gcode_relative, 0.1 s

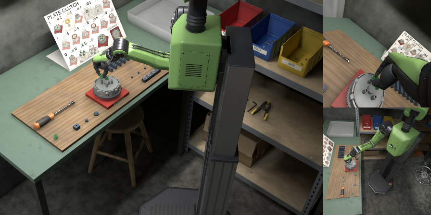R 448 -300 994, 2 -2 -100, 86 -52 2, 4, tips 15 32 124, 16 59 126, 6 44 64, -11 42 57. Base. Camera 104 1288 2317, 3 -73 -69, -100 -7 4

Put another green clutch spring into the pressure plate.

G91 G1 X-0.1 Y-0.3 Z-1.4 A-0.7 B-0.7 C1.3 S0.0
M100 (thumb) 1.0 -0.4 0.0
